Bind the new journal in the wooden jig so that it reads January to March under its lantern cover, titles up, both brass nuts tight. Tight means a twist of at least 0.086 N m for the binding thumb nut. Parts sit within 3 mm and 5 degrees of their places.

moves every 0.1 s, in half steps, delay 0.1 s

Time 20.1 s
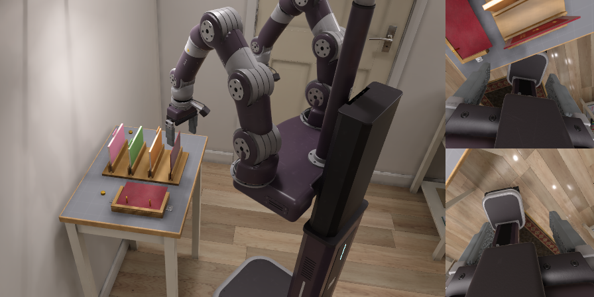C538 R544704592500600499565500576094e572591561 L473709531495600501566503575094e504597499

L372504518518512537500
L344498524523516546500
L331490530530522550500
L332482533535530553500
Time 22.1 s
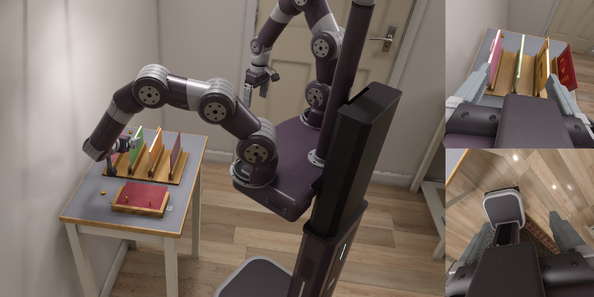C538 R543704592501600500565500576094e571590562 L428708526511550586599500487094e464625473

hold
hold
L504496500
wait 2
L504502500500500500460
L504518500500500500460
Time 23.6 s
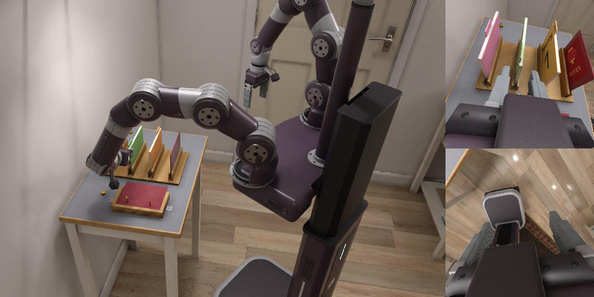C538 R543704592500600500565500576094e572590562 L429722527512550586599499487033e460637473

hold
hold
hold
L505508519500500500495
L509516538500502500500
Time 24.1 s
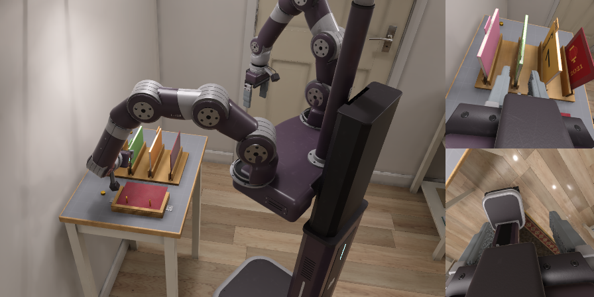C538 R543704592501600500565500576094e571590562 L429723527512550586599500487033e460637474

L511520543
L509516536
L508510524
L505506515
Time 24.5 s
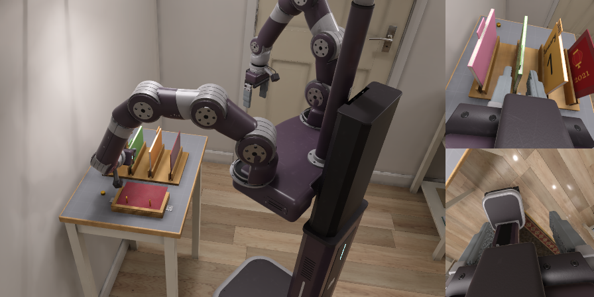C538 R543704592501600500565500576094e571590562 L430727535513550586599499486028e460641479

hold
hold
hold
L503498499500500500472
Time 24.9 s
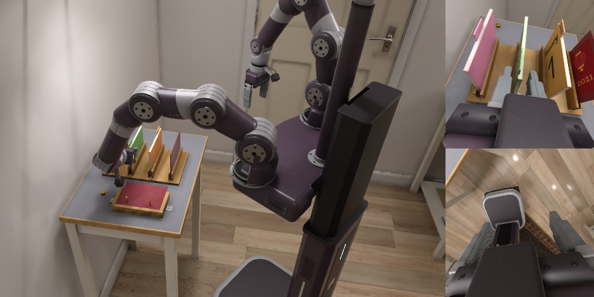C538 R543704592501600500565500576094e572590562 L430728536512550586599500486028e460641480

hold
hold
hold
L501486496
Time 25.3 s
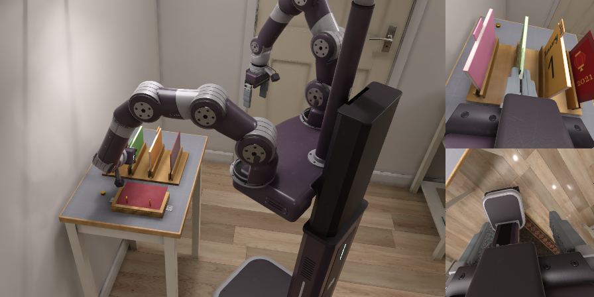C538 R543704592501600500565500576094e572590562 L431728536513550586599499486006e460641480

L500466485
L498448478
L500442474
L500442472499498502500
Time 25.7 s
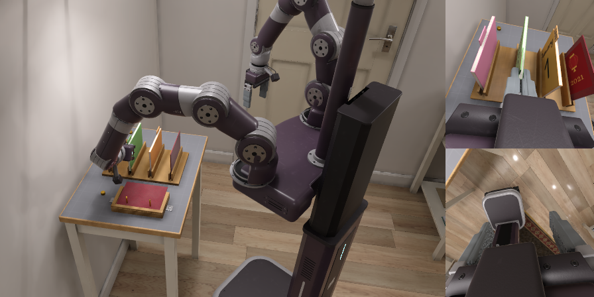C538 R543704592501600500565500576094e572590562 L430719532512551585599499486006e462634477

L502444468499496504500
L508450464494492510500
L516458459489484517500
L522466459485480522500
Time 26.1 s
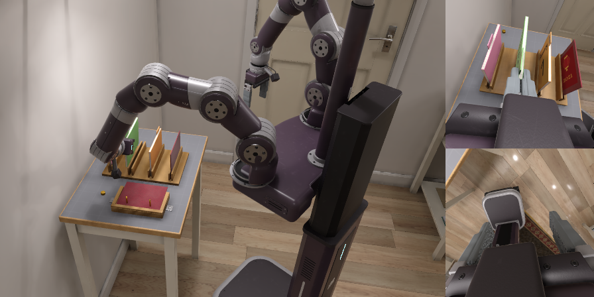C538 R543704592501600500565500576094e571590562 L431710525502555584600506493006e468621473

L526476461482478525500
L527484465480476524500
L527490470480476524500
L527494476480478524500
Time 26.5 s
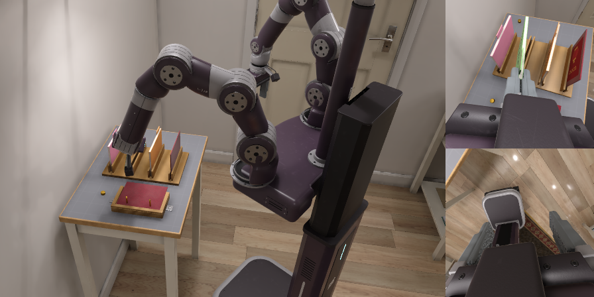C538 R544704592501600500565500576094e571590562 L436706518478564574597524509006e481609472

Re499500502 L528498479480478524500e571476511
L527504481480476524500
L526506482480476524500
L527510485480476524500e551498522
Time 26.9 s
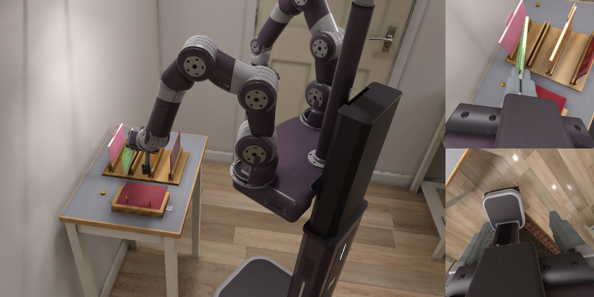C538 R543704592501600500565500576094e571590562 L441707514454567558588543519006e495605474

Re499500502 L526512489480476524500e541502527
L525516491480476522500e525508536
L524518492480476522500e509512547
Re503502497 L525520491480476524500e497520563
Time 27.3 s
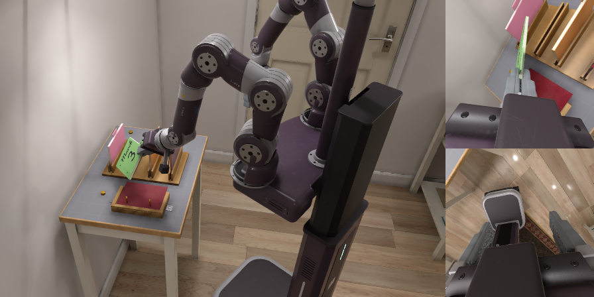C538 R544704592501600500565500576094e571590562 L446710512435565539576560526006e501607481

L524522492479476526500e494532575
Re503504499 L524524494479474526500e506544582
L523524496479474526500
L523526496481476527500
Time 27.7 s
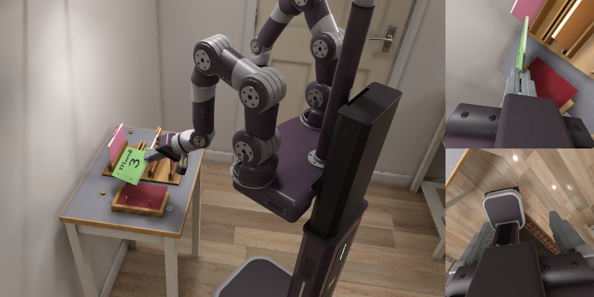C538 R543704592501600500565500576094e571590562 L451715510419556515558576528006e502615497

L523528496481478527500
L522528498481478527500
L522530500481478527500
L522530500481478527500
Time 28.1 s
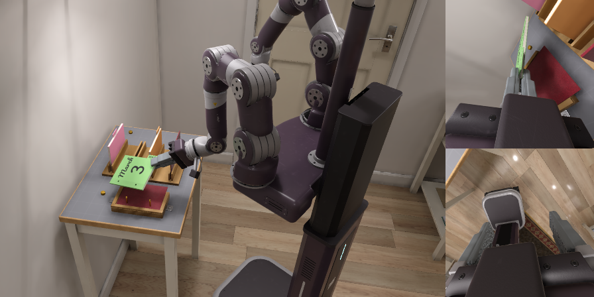C538 R544704592500600500565500576094e571590562 L455722510409540494538589524006e508630515

L522532498481478527500
L520532497483478526500
L519532497484480524500
L517530496486484520500
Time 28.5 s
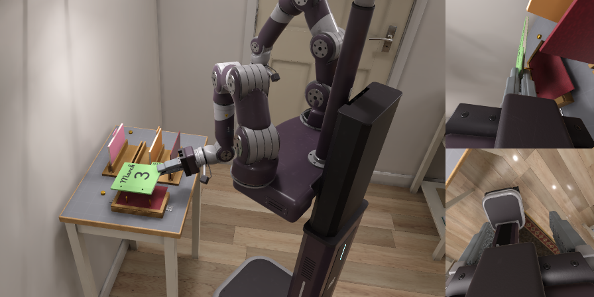C538 R544704592500600500565500576094e572590562 L458728510405520474517597515006e514649526

L514526497489488517500
L510524497492490516500
L508522497493490512500
L506518496494492509500
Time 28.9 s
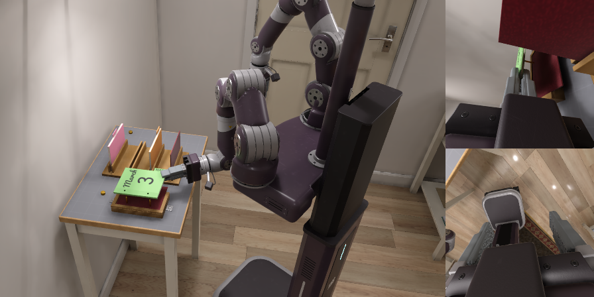C538 R544704592500600500565500576094e572590562 L461734509407507465504599509006e516662530

L503516497495496507500
L501510496
L501504496
L501500498500500500500
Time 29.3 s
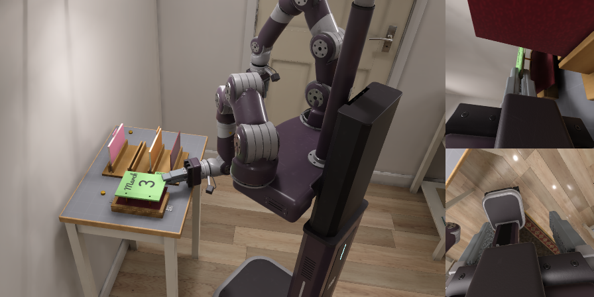C538 R544704592500600499565500576094e572590562 L461736509407504463502600507006e516666530

L501498498
hold
hold
L501498498499498502500
L499500497
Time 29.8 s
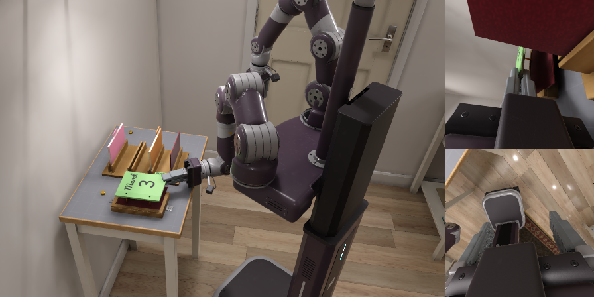C538 R544704592500600499565500576094e571590562 L461736509407504463502600507006e516666530

hold
hold
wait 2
L500496500502502501500
L499496502
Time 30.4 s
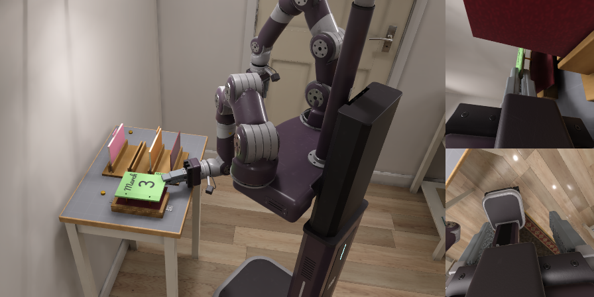C538 R544704592500600499565500576094e571590562 L461737509407503463501600507006e516667530

L499500502
L500504500
L501506498
L501508498
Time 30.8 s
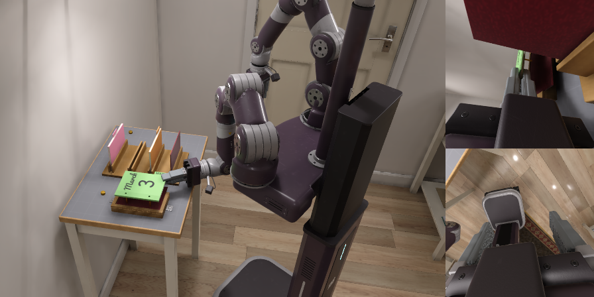C538 R544704592500600499565500576094e571590562 L460737510407504463501600507006e516667530

L501506498
L501506498
L501504498
L501504498
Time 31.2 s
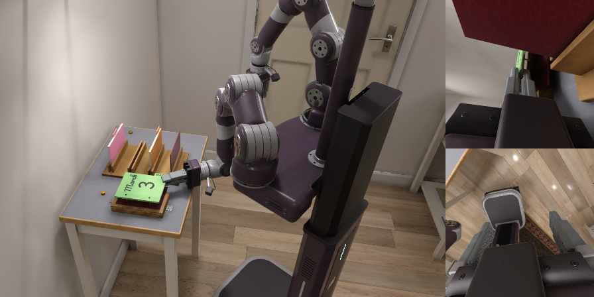C538 R544704592500600499565500576094e571590562 L461739510407504463501600507006e516669530

L501506498502500501500
L501510498504500500500
L501512498506500500500
L501512498506500500500
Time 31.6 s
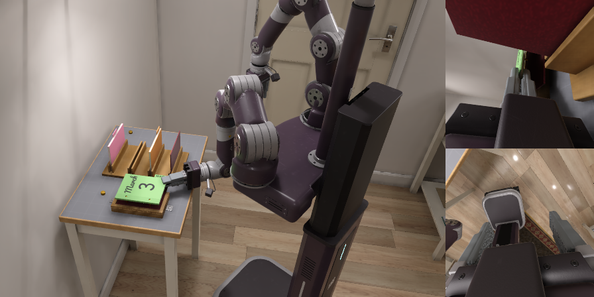C538 R544704592500600499565500576094e571590562 L461741510407505463501600509006e516671530

L501510498506500500500
L501510498504500500500
L501506496503500499500
hold
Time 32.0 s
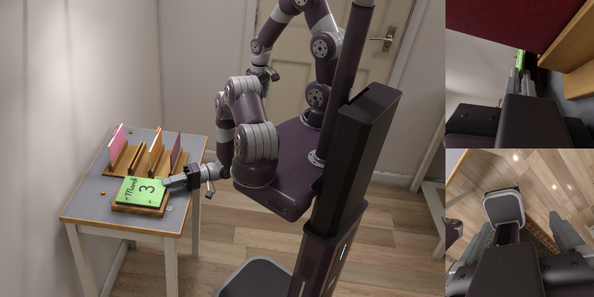C538 R544704592500600499565500576094e571590562 L461743510407506463501599513006e516672530

L501498498
hold
L501498498502500501510
L501498498502500501506
hold
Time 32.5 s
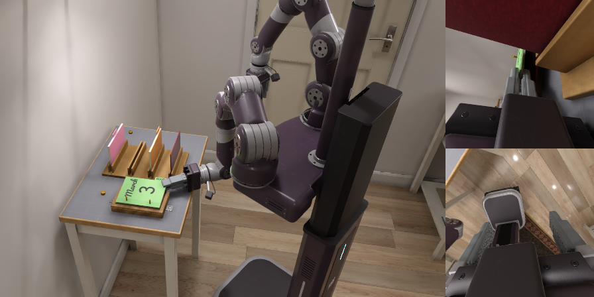C538 R544704592500600499565500576094e571590562 L461743510407507463502599514006e516672530

hold
hold
hold
L503498499
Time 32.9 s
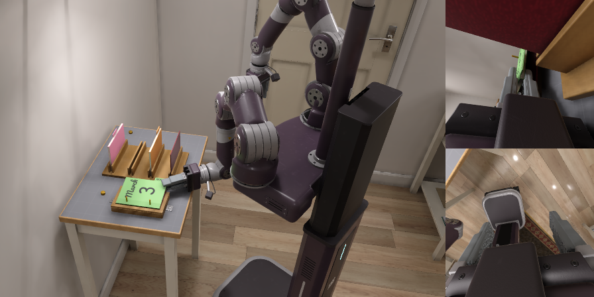C538 R544704592500600499565500576094e571590562 L461743510407507463502599514012e516672530

L519498501
L535498503
L547498506
L546496508
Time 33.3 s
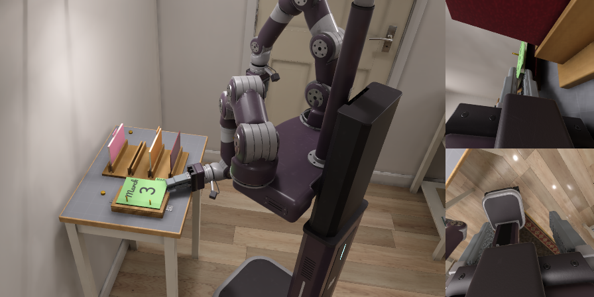C538 R544704592501600499565500576094e571590562 L467743511407507464502599514012e522671531

L533486509501504496500
L518476509506508491521
L504464510510512487500
L499456513514516482500
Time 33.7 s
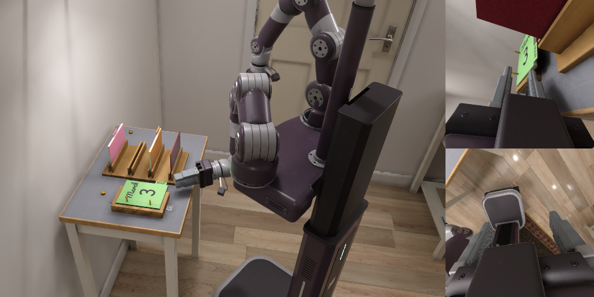C538 R544704592500600499565500576094e571591562 L471739513406513469508598517033e527663531

Re499500502 L490454513517520479500e493406474
L484454513520524478500
L476458512520524478500
L470462512518524477500
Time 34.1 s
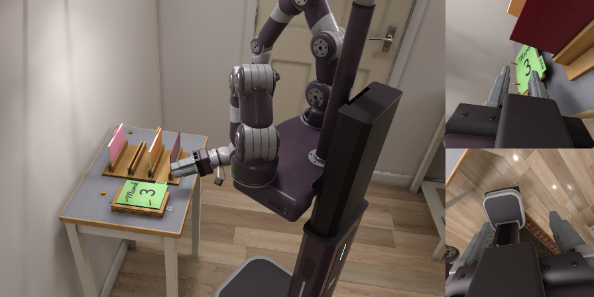C538 R544704592500600499565500576094e571590562 L468730516406532488528592527033e523643525

L464468509518524477500
L460472508518524477500
L456476508520524478500
L452480507520526478500
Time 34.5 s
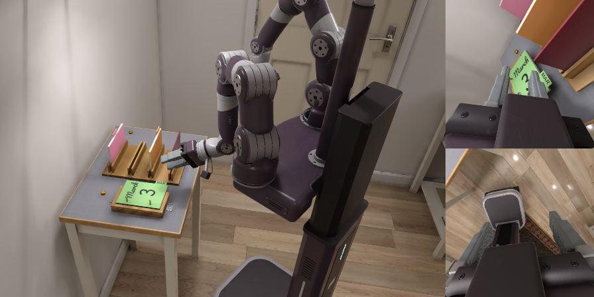C538 R544704592500600499565500576094e571590562 L460724518413548509548582532033e512628513

L450484506520526476500
L448486505520526476500
L446488507518526477500
L447490505518526477500
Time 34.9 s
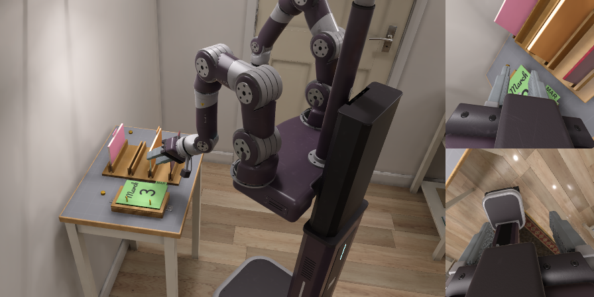C538 R544704592500600499565500576094e571590562 L449722520426559531567567531033e499620496

L444492506520526476500
L444496506520526476500
L444498506518526475500
L444498506518526475500
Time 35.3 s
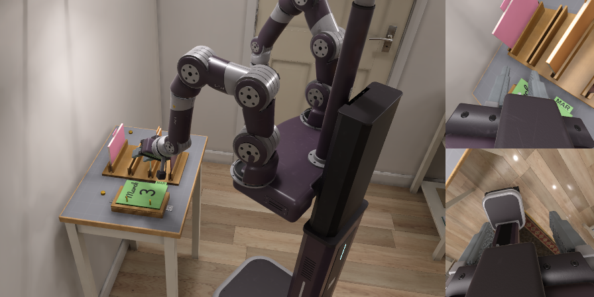C538 R544704592500600499565500576094e571590562 L438721521444565552583550526033e489618484

L444500506518526475500
L448502507518526475500
L450502508518526475500
L451502509518526475500
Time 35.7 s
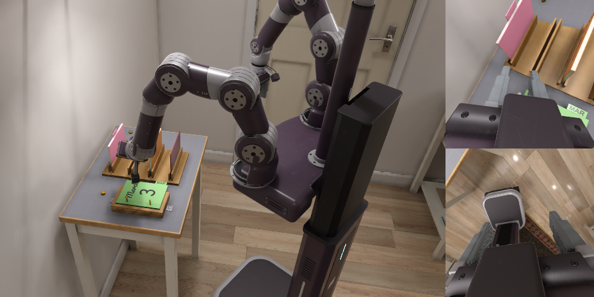C538 R543704592500600500565500576094e571590562 L427722523467565568594531515033e474621477

L455502510518526477500
L461500512518524477500
L467500513517524479500
L471498512516522481500
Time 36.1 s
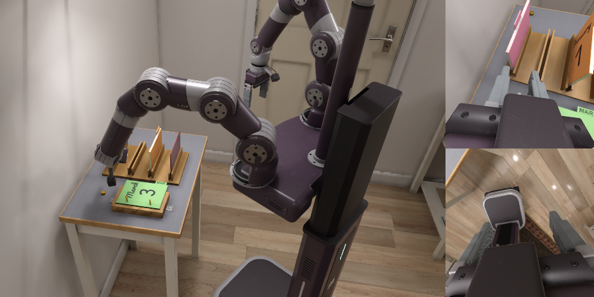C538 R543704592500600500565500576094e571590562 L418722525491560580599514501033e462632474

L476498512514518482500
L478498513510514485500
L482498512509512488500
L487496512508510490500
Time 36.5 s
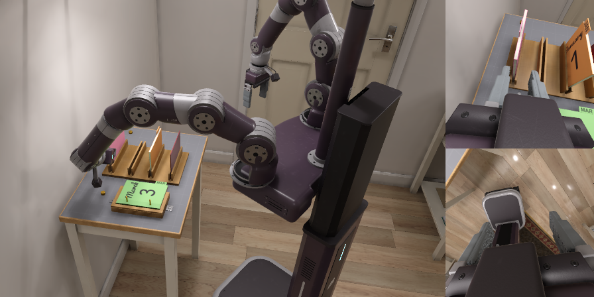C538 R543704592500600500565500576094e571590562 L412722527508554584599502489033e457643474

L492498510507506494500
L493498508503504497500
L496498505503502499500
hold
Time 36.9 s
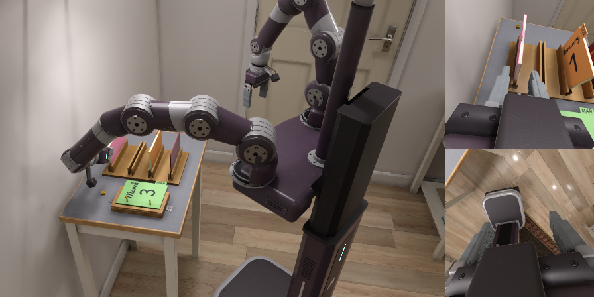C538 R543704592500600500565500576094e571590562 L410722529513551585599499486033e455649474

L504500501
hold
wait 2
L502496501
hold
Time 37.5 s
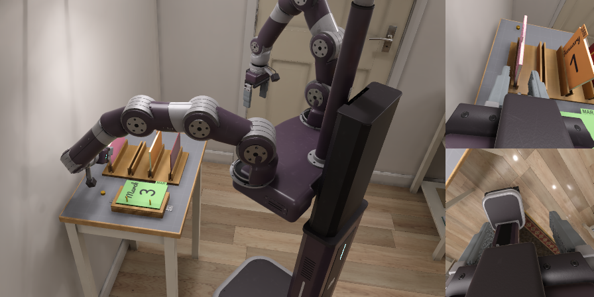C538 R543704592501600500565500576094e571590562 L410722529513550585599499486033e455649474

L504496501
hold
hold
hold
L506508517500500500495
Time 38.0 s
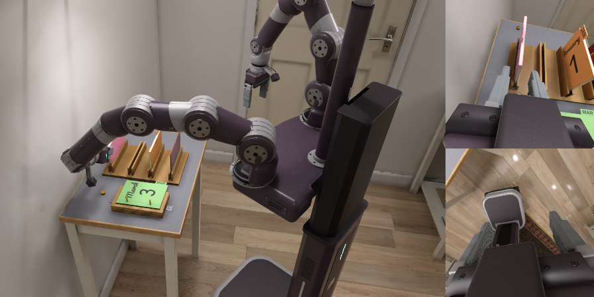C538 R543704592501600500565500576094e571590562 L410722529513550585599499486033e455648474

L509520536
L509524542
L506518535
L506512524
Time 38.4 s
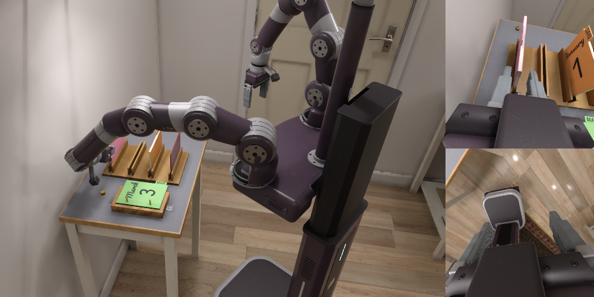C538 R543704592501600500565500576094e571590562 L411726536513550585599499486028e455652479

L505506515
hold
L504498501
hold
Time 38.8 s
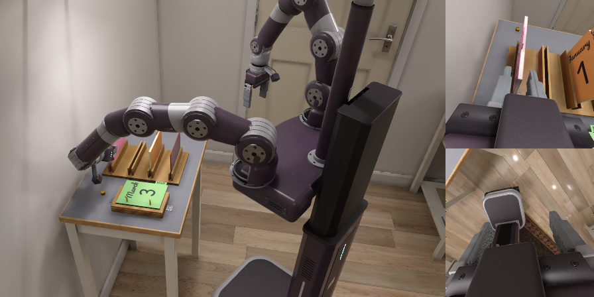C538 R543704592501600500565500576094e571590562 L412728539513550585599499486028e455653480

L502498501500498500472
hold
L503498499500500500500
hold
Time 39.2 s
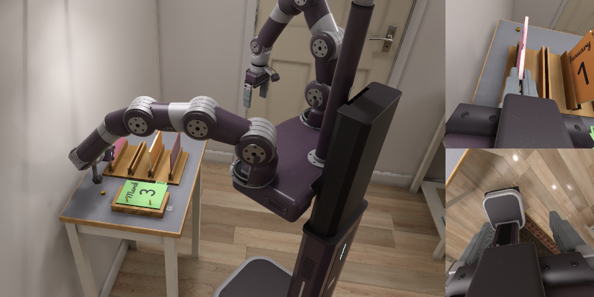C538 R543704592501600500565500576094e571590562 L412728539512550585599499487006e455653480

L502486494
L500466485
L498448478
L500440474
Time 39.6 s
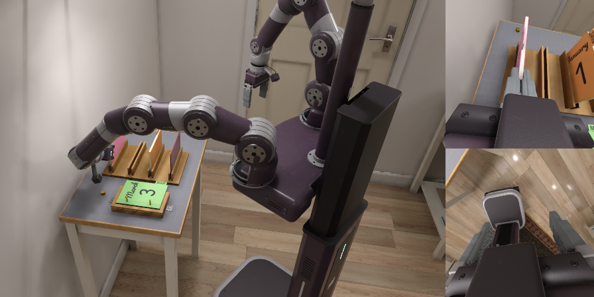C538 R543704592501600500565500576094e571590562 L411724537512551585599499487006e456648478

L500442472499498502500
L504448469500496506500
L509456467497490512500
L515468463495484519500
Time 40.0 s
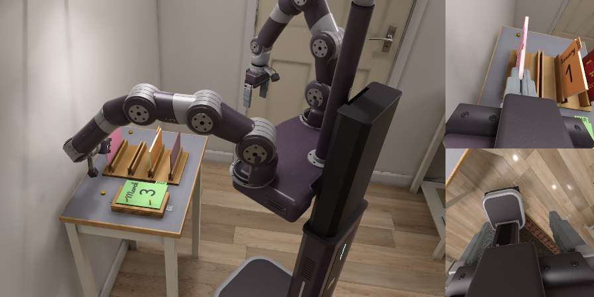C538 R543704592501600500565500576094e571590562 L411713531508551585599502489006e459636475

L524478462492480527500
L529486464489476528500
L532492468487476527500
L535498471487476527500
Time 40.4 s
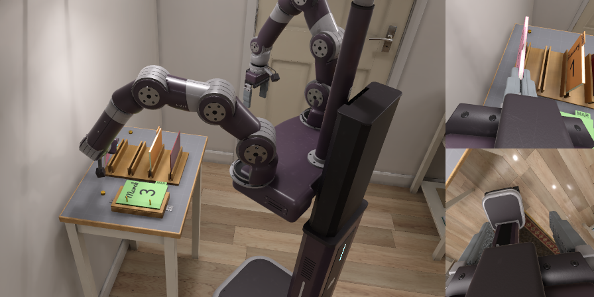C538 R543704592501600500565500576094e571590562 L416709523484556581598520505006e468621472

L537502476486476529500
L539506479486476529500
L540508481485476526500
L539512483483476526500
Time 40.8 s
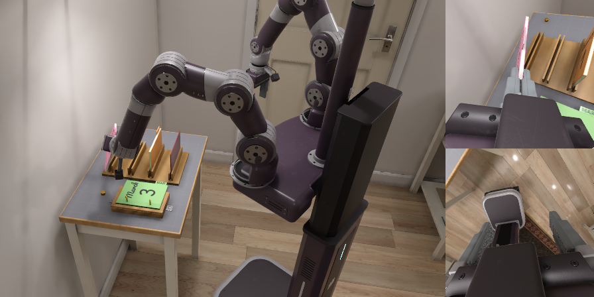C538 R543704592501600500565500576094e571590562 L423710518459558571589541518006e479615474

L540514486483474526500
L542516486483474526500
L541516488483474526500
L540518490482474525500
